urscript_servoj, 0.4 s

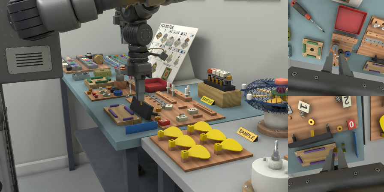R joints 103 14 -108 129 -70 1 19, 381 -105 946, 0 1 -100, 7 -100 -1, 11. L joints 132 48 -125 120 -74 22 -19, 450 350 1075, 0 0 -100, 8 -100 0, 17. Torso joints 747. Base. Camera 69 -1175 1274, 28 92 -28, 95 -30 -3
servoj([1.7997, 0.2371, -1.8827, 2.2468, -1.2274, 0.0161, 0.3381]) # right
rq_move(230) # right
servoj([2.2980, 0.8315, -2.1882, 2.0881, -1.2981, 0.3823, -0.3352]) # left
rq_move(216) # left
set_torso([0.747])
set_base([0.000, 0.000, 0.0000])

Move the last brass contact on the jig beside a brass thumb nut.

servoj([1.7106, 0.3026, -1.9464, 2.1963, -1.2205, -0.0844, 0.2142]) # right
rq_move(255) # right
servoj([2.2985, 0.8324, -2.1884, 2.0897, -1.2985, 0.3817, -0.3348]) # left
set_base([0.000, 0.000, -0.0002])
